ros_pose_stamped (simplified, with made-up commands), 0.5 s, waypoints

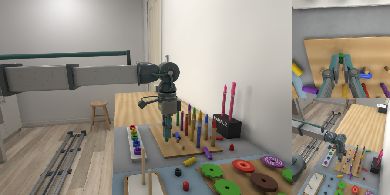R 859 -51 872, 0 0 -100, -2 100 0, 7. Base. Camera 701 -599 1141, 14 96 -22, 99 -15 -2
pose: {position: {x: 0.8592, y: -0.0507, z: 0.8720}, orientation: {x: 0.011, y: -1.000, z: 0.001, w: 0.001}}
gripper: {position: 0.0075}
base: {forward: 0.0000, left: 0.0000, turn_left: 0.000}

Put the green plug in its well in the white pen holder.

pose: {position: {x: 0.7542, y: -0.0011, z: 0.8891}, orientation: {x: 0.011, y: -1.000, z: 0.001, w: 0.000}}
gripper: {position: 0.0000}
